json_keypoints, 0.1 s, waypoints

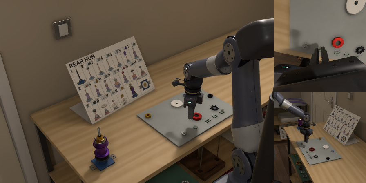R 444 -103 72, 0 0 -100, 54 -84 0, 11. Base. Camera -348 741 938, 69 -49 -54, -60 -80 -4
{"arm": {"points": [444.1, -102.6, 192.2, 436.0, -89.7, 72.2, 452.5, -115.7, 72.2]}, "base": [0.0, 0.0, 0.000]}

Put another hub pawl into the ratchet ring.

{"arm": {"points": [451.5, -63.4, 195.3, 445.0, -56.0, 75.3, 458.2, -71.0, 75.3]}, "base": [-0.2, -0.4, 0.000]}
